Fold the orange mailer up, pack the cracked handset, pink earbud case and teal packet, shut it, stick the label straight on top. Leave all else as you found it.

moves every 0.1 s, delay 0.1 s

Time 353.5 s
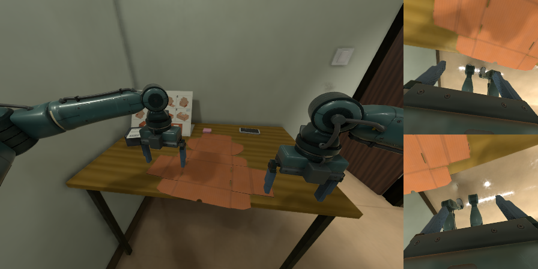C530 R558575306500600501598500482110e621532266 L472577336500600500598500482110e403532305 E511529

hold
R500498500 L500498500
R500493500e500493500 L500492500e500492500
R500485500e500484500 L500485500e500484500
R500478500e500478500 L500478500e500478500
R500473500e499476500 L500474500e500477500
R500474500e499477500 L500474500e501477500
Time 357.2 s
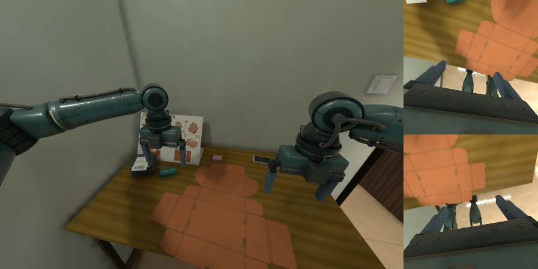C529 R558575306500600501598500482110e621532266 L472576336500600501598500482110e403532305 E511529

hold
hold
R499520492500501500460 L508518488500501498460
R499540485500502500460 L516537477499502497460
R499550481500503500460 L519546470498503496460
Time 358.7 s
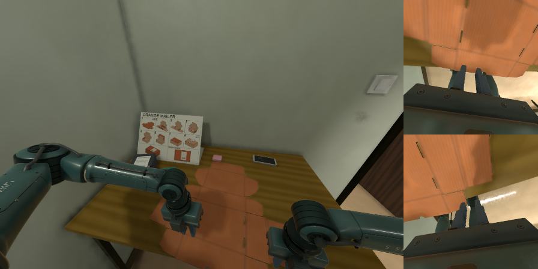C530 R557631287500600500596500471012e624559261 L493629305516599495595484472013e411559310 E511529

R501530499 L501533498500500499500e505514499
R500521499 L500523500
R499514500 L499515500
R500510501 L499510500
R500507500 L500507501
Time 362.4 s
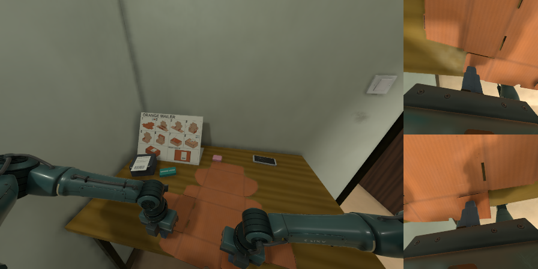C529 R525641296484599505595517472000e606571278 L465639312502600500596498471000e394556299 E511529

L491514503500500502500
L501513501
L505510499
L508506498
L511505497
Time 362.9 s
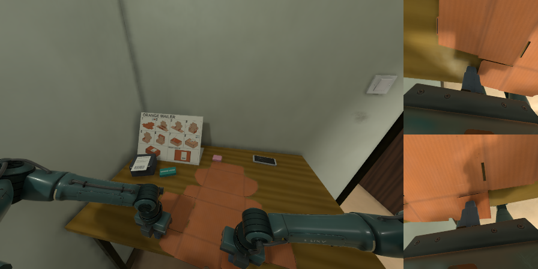C529 R525641297484599506595517472000e606571278 L462644313499600501596501472000e395558300 E511529

L512502497
L510498497
L506491499
L508483498
L512478497
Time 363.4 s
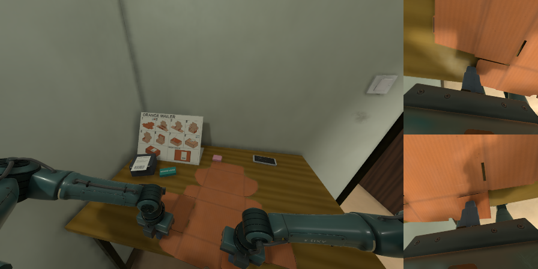C529 R525641296484599505595517472000e606571278 L464641312498600500596502472000e396557300 E511529

L516475496
L523477494499500496500e508491508
L529481492498500494500
L534490491498500492500
L535500490498500492500
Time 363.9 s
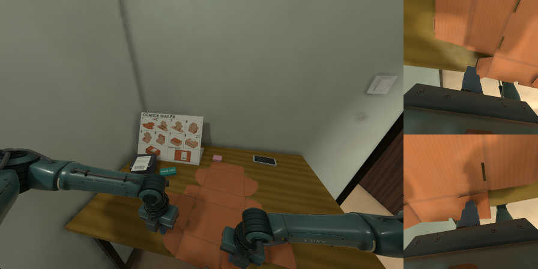C529 R525641297484599505595517472000e606571278 L472630310502600499596498472000e400554304 E511529

L532504491498500492500
L530507492498500492500
L526513493498500493500
L523517494498500494500
L518521495e515512506
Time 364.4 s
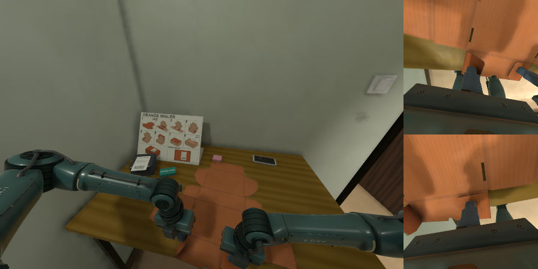C529 R525641296484599505595517472000e606571278 L488633305515599496595485472000e407560308 E511529

L514522497
L509517498
R500506500 L505513499
R503496499499500499500 L502510500
R508483498498500497500 L501507500500500500500
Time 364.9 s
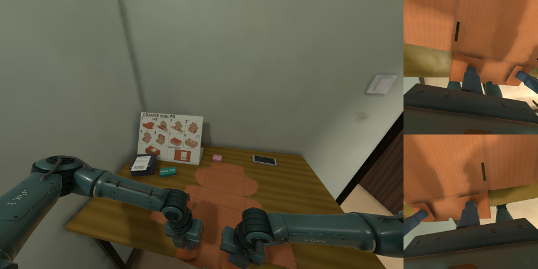C529 R525641296484599505595517472000e606571278 L493641303516599495594483472000e412564309 E511529

R517471496498500495500 L498497501501500502500
R525466493498500493500 L493485503501500504500
R531465491498500493500e518471492 L484472505501500505500
R532466490498500493500 L475466508502500506500
R521479494 L469465509502500507500
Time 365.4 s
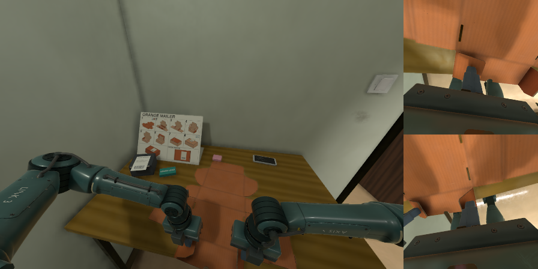C530 R537626293494600502596506471000e613558275 L489634304511599497595489472000e409558309 E511529

R509493498 L468467510502500507500
R501500500 L479480506
L492493502
hold
hold
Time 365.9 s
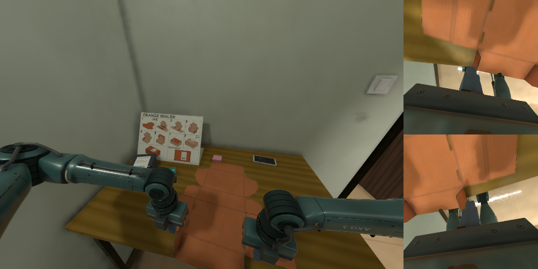C530 R540622292496600501596504472000e615557274 L478623307504600499596496472000e402552306 E511529

R500501500
hold
hold
R500501499
L500500500
R500501500
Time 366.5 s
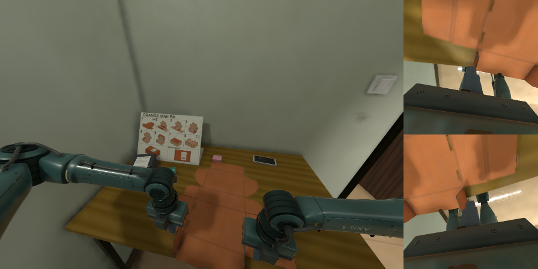C530 R540623291496600501596504472000e615557274 L478623307504600499596496472000e402552306 E511529

hold
hold
R511504519499500498500 L504504524501500502500e509496507
R523508538499500497500 L509508547
R530511548 L518511556
R531513547500500499500 L525512552499501498500
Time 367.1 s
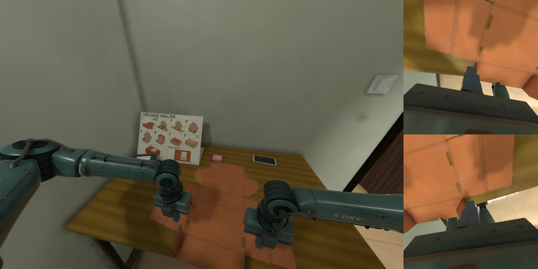C530 R548625304499600500596501471000e615556273 L482625322502600500596498472000e409552309 E511529

R532514545500500499500 L533513547499501495500
R533515544 L537514545498500493500
R533515544 L540515544498500493500e540513512
R532516543 L540517543499500493500e543514510
R528522540 L535523540499500494500e543518506
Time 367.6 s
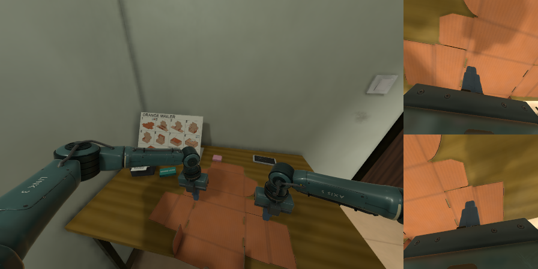C530 R565633327500600499596500471000e614559274 L500633346512599496595488471000e428559316 E511529

R523527536 L528530535499500495500
R513524522 L515526521500500497500
R504518508 L506518508
R498512501 L501511501
R495509501 L501509499
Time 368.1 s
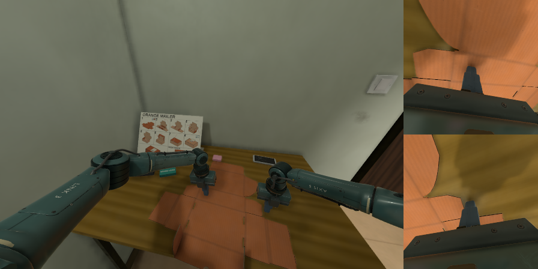C529 R571643337500600500596500471000e609564278 L508643356516599495594483472000e441566317 E511529

R492507503 L501509499
R488506504
R487503504 L501509499
R490499503
R494492502
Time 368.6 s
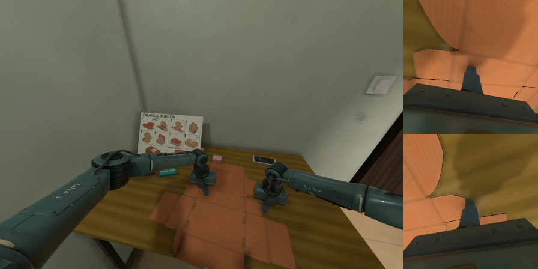C529 R569643338501600500596499471000e608564279 L508643356516599495594483472000e441566317 E511529

R492484502
R488478504
R484475505
R477477507501500504500
R471481509501500505500
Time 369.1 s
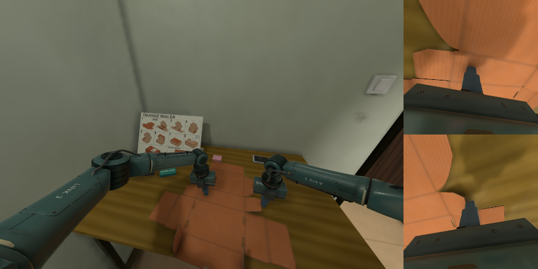C529 R565632340501600500596499471000e607559281 L508643357516599496594484472000e441566317 E511529

R466490510502499507500
R462500511502499508500
R467505510502500508500
R471507510502501508500
R474513508502500507500
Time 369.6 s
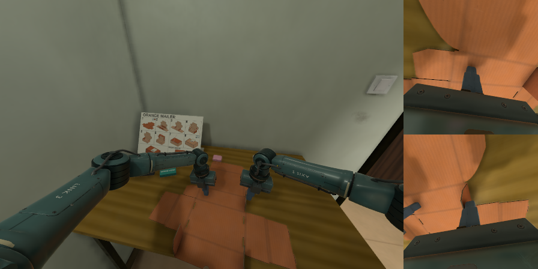C529 R549630344488599504595512471000e601562285 L508643356516599496594483472000e441566317 E511529

R477518507502500505500
R482522506
R487522505500500501500 L499506499
R492518503 L492495501500500501500
R495514502 L481483505500500502500
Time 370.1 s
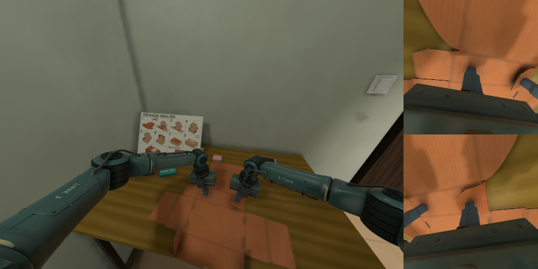C530 R540640346484599505594517472000e594567287 L507642356515599495594484472000e439565317 E511529

R498509501 L467482509501500504500
R499510500 L458490512502500506500e476486499
L454499514502500507500
L455501515502500507500
L457507514501500507500
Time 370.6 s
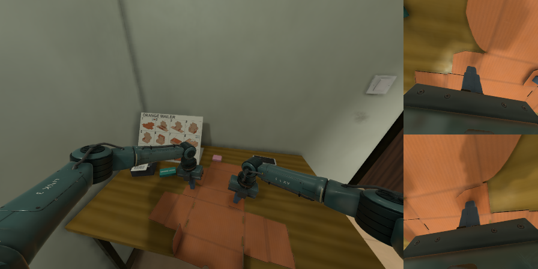C529 R539641347484599505594517472000e594568288 L486637362506600499596494471000e428560317 E511529

L465512512501500506500
L478516507501500504500
L491516503
L501514501
L505510500
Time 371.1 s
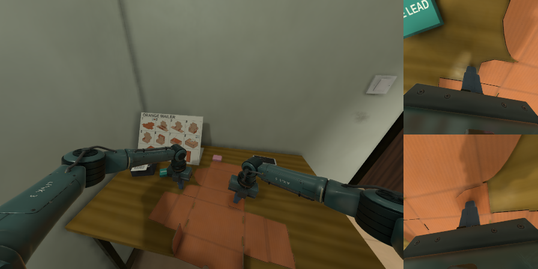C529 R540641347484599505594517472000e594568288 L476644365500600500596500471000e426563315 E511529

L508506499
R499510500 L511505498
L512502497e507497503
L509498498e503495502
L505491499
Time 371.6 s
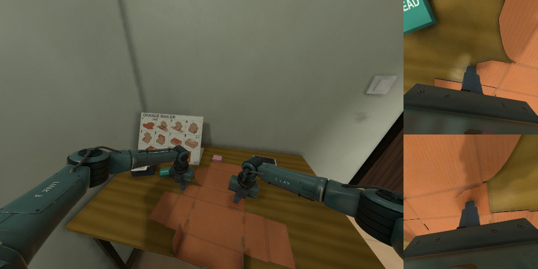C529 R540641347484599505594517472000e594568288 L479644365499600501596501471000e428562316 E511529

L507484499
L511478497
L515476496
L522478494499500497500
L527483493498501495500
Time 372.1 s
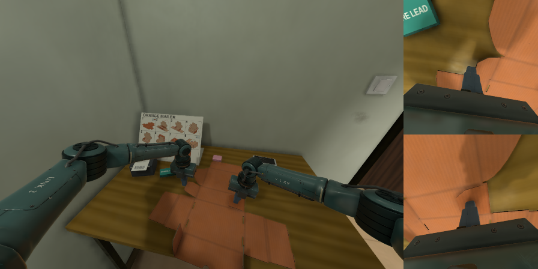C529 R540641347484599505594517472000e594568288 L483633364499600501596501472000e428557317 E511529

L533491491497501493500
L537499490497500492500
L533505491497500492500e512505502
L529508492498500493500
L526514493498500494500
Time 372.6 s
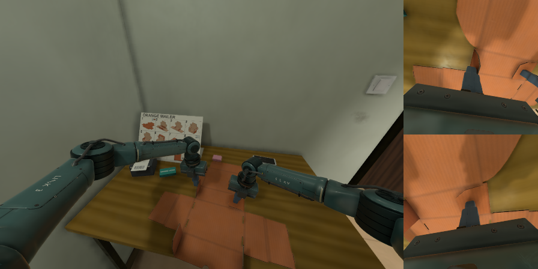C529 R539641347484599505594517472000e594568288 L499631359511599497595488471000e433558318 E511529

L524518494498500495500
L518522496499500497500
L513523497
L508519498
R500508499 L505514500
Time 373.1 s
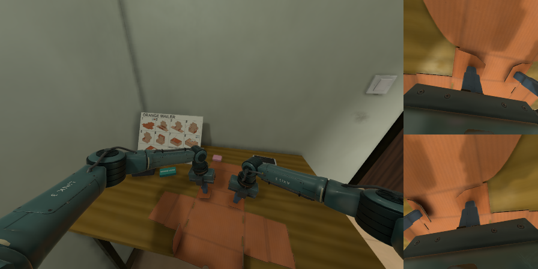C529 R539641347484599505594517472000e594568288 L507640356516599495594483471000e439565317 E511529

R503498499499500498500e501493501 L503510500
R507486497498500496500 L501507501
R516473496498500495500 L498498502500500502500
R526467493498500494500 L493485503501500504500
R532465491498500493500 L484472505502500505500
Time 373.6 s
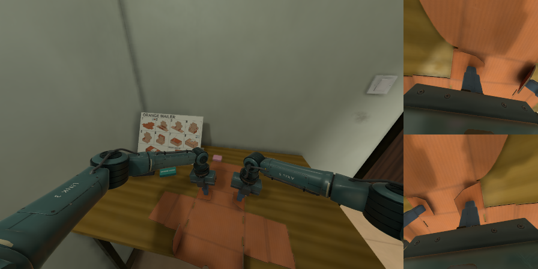C530 R546632345491600503595510471000e598561286 L507639356513599495595486471000e440564317 E511529

R532466490498500494500 L475465507502500506500e483475503
R521478494498500496500 L468464510502500507500e481472502
R508492498 L468467510502500507500
L479479507
hold
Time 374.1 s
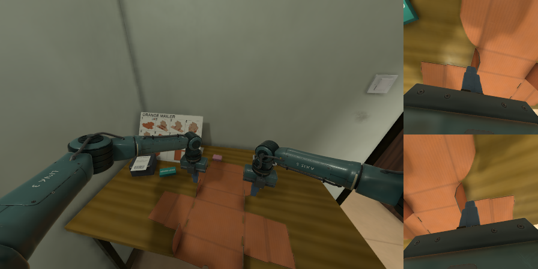C530 R554622342497600501596503471000e603555284 L493623360503600499596497471000e431552318 E511529

R500501500 L499500500
hold
hold
hold
R495500481500500500540 L494501476
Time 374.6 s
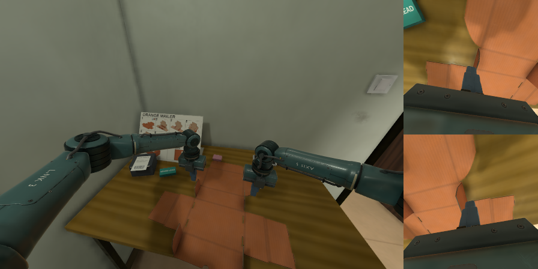C530 R554622342497600501596503471000e603555284 L493622360503600499596497471000e431552318 E511529

R490501463500500500540 L488501453
R495503453501500500540 L491503440500500499500
R505506455500500500540 L503507442499500498500e480502493
R519511460500500501540 L517515445498500496500e494506497
R528514466500500501540 L525522452498500496500
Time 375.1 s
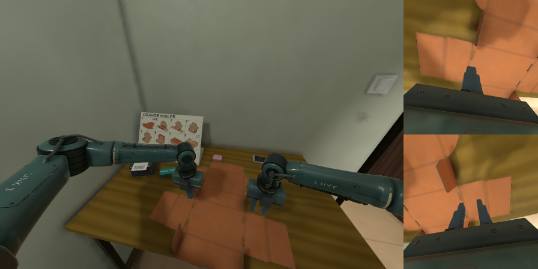C530 R555625321496600502596504471037e615556274 L493626334506600499596494471000e419553314 E511529

R535518471500500501538 L521536465498500497500
R535520475500500501500 L513546480499500498500
R530526480500500501500 L504539493
R523531485 L501522499500500499500
R513527492 L500511501
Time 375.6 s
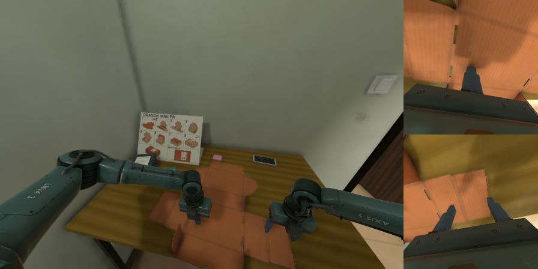C530 R571637309495600502596506471075e626559259 L499643324509600497595490471000e423563314 E511529

R504519497 L500509500
R498513501 L500510500
R496510502
R493506504
R490504505
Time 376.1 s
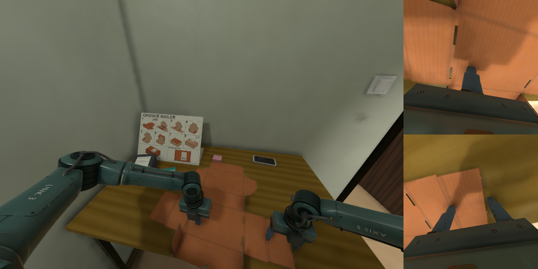C529 R572643309496600502596504471077e625562260 L499643324510600498595490471000e423564314 E511529

R490500505
R493495503
R494488503
R493481504
R489475505e500489504
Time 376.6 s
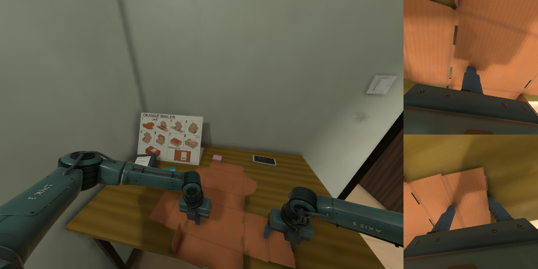C529 R570639310496600502596504471077e624560261 L499643324509600498595490471000e423564314 E511529

R483471506e498487508
R475472509e493490514
R470474510500499503500e490492517
R476478509501499505500
R491485504502499507500
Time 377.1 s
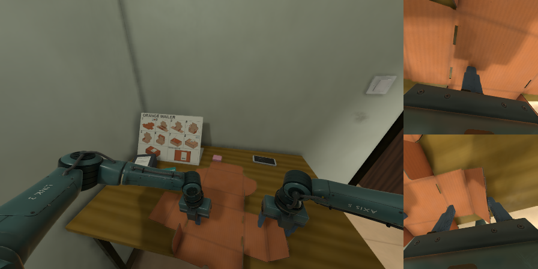C529 R560625313495600502596506471075e621555267 L499643324510600498595490471000e423564314 E511529

R518503496502500507500
R536522489502500506500
R534540490501500505500
R521545494501500505500
R509531498501500503500
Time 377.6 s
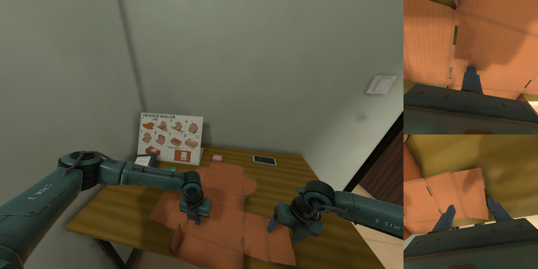C529 R572637309484599504594516472075e628559254 L499643324510600498595490471000e423564314 E511529

hold
R501501501
R500501501
R499500501500500500460
R497498503500500501460
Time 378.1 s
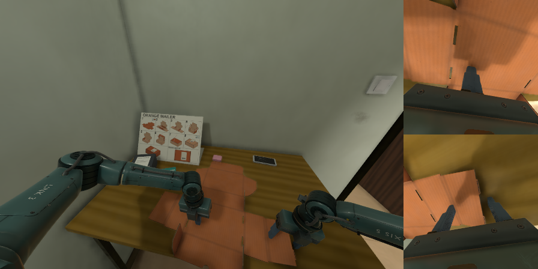C529 R573640309483598505594517472074e628560253 L499643324510600498595490471000e423564314 E511529

R495495505500500502460
R493490505500500503460
R491486504501500503460
R482484507501499502460
R476487508499499498461
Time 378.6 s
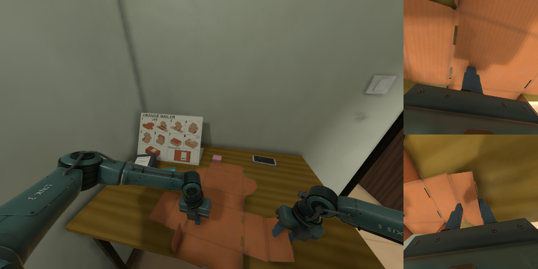C529 R569634311481598506594520472030e628559255 L499643324509600498595490471000e423564314 E511529

R477493508496500489500
R482496507494500481500e473495545
R489497505496500485500
R496494503
R495482503
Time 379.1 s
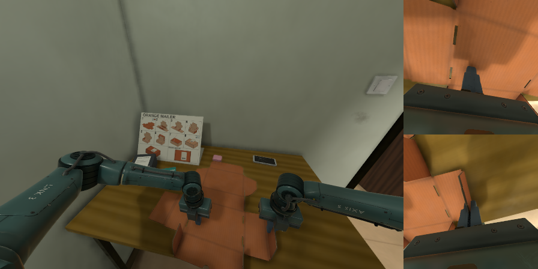C529 R561631313500600500596500471003e619557269 L499643324510600498595490471000e423564314 E511529

R490471505
R483467507
R478470508500500499500
R471475510499500496500
R465482512498500494500
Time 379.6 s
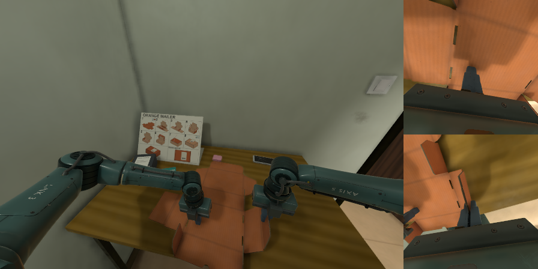C529 R551616316502600499596498471002e614552277 L499643324510600498595490472000e423564314 E511529

R460488514498500493500
R459496514498499492500
R460506514498499493500
R463513513499500494500
R476510508500500496500
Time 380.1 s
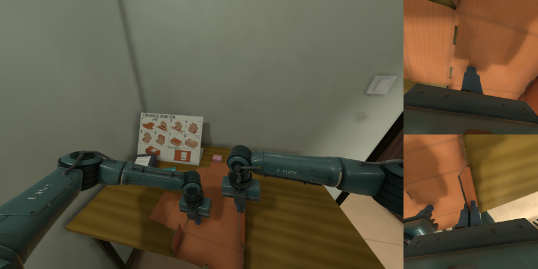C529 R532616322516599495594483472002e590552293 L499643324510600498595490472000e423564314 E511529

R492503503501500501500
R512493498503500509500
R528487493505500517500
R538487490507500520500e569498457
R541493488507500521500e566501448
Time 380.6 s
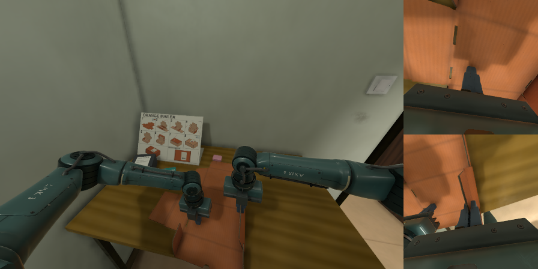C529 R539614319500600500596500472002e605552284 L499643324510599498595490472000e423564314 E511529

R542501488506500520500
R540507489506501518500
R525505493503501511500
R510502498501500504500
R502499501500500500500
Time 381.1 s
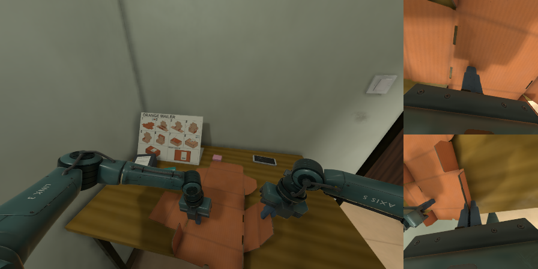C529 R554615315475596508592526473002e624555263 L499642324510599498595490471000e423563314 E511529

hold
R502501501500500499540 L499510499499500500540
R502501501500500499540 L498499500499500500540e499495501
R501500500499500499540 L495482501500500501540
R504481498499500500540 L487477505500500501540
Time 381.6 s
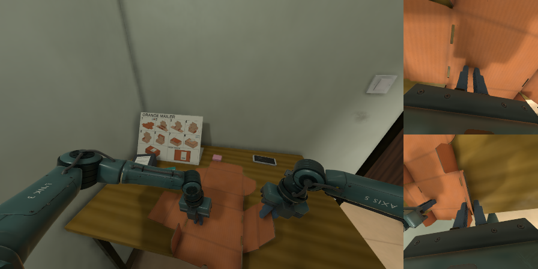C530 R554615315475597507593526473024e624554262 L498640324509600497595490471022e422561314 E511529

R510456497500500500540 L481483508500500500540
R503449499500496497540 L475495511500500500540
R486460503499491494533 L475498512500500501535
R470475508499487492500e475483538 L474498513
R462488510499485491500e466485544 L474498513e490496495
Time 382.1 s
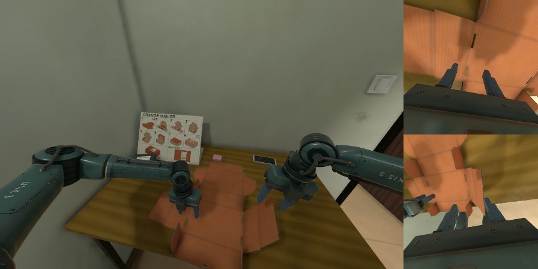C530 R550595315481598505597519483069e621546268 L487635329508600497595491471067e413558311 E511529

R459495510499484490500 L473498512501500501500e483495492
R459497511499483490500 L473498512e482496491
R460503511499484491500 L474498512e483495491
R462513510500485492500 L475498512
R474533507500490494500 L474499512500500501500
